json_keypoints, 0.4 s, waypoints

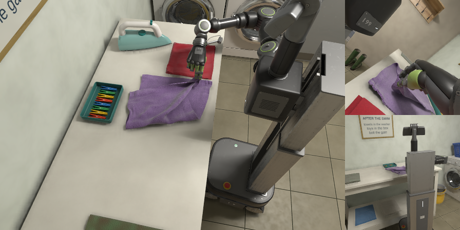R 349 -79 689, -3 41 -91, -12 90 41, 1, tips 17 45 113, 25 67 113, 7 57 117, -12 48 55, -26 45 51. Camera 191 685 1560, 20 -51 -84, -95 -32 -3
{"arm": {"points": [353.0, -128.8, 798.2, 350.1, -89.0, 684.5, 347.5, -69.7, 693.3], "thumb": [17.2, 44.7, 112.9], "index": [24.5, 67.4, 113.1], "middle": [7.2, 57.4, 116.6], "ring": [-12.1, 47.6, 55.0], "little": [-25.6, 45.1, 51.0]}}

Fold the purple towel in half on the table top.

{"arm": {"points": [317.6, -133.7, 786.0, 311.9, -94.7, 672.2, 309.4, -76.5, 680.3], "thumb": [20.9, 73.4, 98.3], "index": [24.5, 64.5, 112.5], "middle": [4.3, 36.5, 105.8], "ring": [-12.1, 47.0, 55.2], "little": [-25.4, 45.1, 51.1]}}
